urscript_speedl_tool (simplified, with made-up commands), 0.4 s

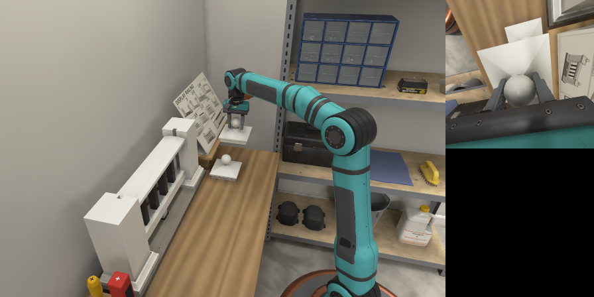R 52 656 1200, 0 100 1, -97 0 26, 47. Base. Camera 1637, -1 54 84, 100 1 0

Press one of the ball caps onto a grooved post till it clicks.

speedl(in_tool([0.159, 0.042, -0.161, 0.00, 0.00, 0.00]), a=5)
rq_move(170)
set_base([0.000, 0.000, 0.000])
